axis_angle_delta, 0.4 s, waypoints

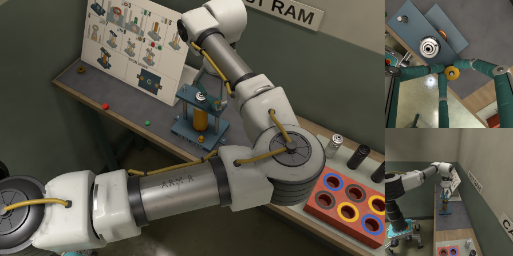R 529 -371 176, 0 1 -100, 6 -100 -1, 19, tips 0 -15 198, 18 6 200, -12 -6 196. Base. Camera -74 -487 938, 54 17 -82, 29 -96 0

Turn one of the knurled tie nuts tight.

position: 0.0 -0.2 -0.1; rotation: -0.90 -0.06 0.42 0.2; gripper: 3.2; thumb: 0.0 -1.0 0.1; index: 0.4 0.7 -0.1; middle: -1.2 1.3 0.3
base: 0.0 0.0 0.0
